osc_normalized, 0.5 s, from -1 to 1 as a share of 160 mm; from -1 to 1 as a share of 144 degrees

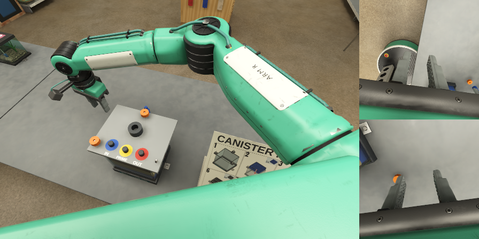R 572 205 135, 0 -1 -100, 59 81 -1, 46. L 401 503 317, -1 0 -100, 88 -48 -1, 28. Base. Camera 125 -10 633, 55 -11 -83, -19 -98 0

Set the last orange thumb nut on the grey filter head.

[0.144, -0.441, -0.359, 0.003, 0.002, 0.309, 0.16, 0.000, 0.000, 0.000, 0.000, 0.000, 0.000, 0.49, 0.000, 0.000, 0.000]
